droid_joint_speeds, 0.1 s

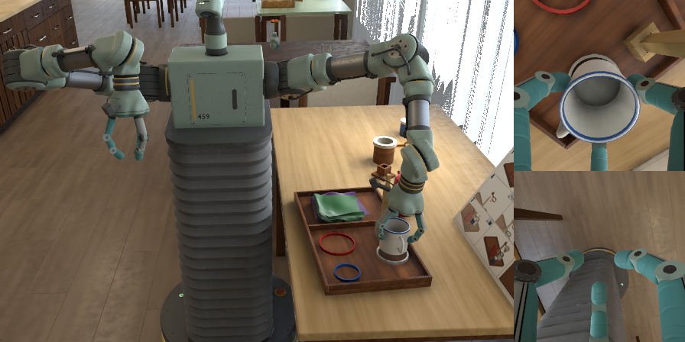R joints 116 45 -84 123 -117 120 -6, 423 -190 339, 25 0 -97, -70 -70 -18, 38, tips 0 -27 147, 23 13 146, -23 13 147. L joints -52 130 9 90 -65 63 160, 425 466 91, -16 -9 -98, -98 11 15, 65, tips 0 40 146, 36 -21 147, -35 -20 147. Torso joints 361. Base. Camera 1552 88 883, -88 1 -47, 3 100 -2

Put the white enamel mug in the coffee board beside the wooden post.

[0.00, 0.00, 0.00, 0.00, 0.00, 0.00, 0.00, 0.73, 0.000, 0.000, 0.000, 0.000, 0.000, 0.000, 0.000, 0.000, 0.000, 0.00, 0.00, 0.00, 0.00, 0.00, 0.00, 0.00, 0.65, 0.000, 0.000, 0.000, 0.000, 0.000, 0.000, 0.000, 0.000, 0.000, 0.000, 0.000, 0.000, 0.00]
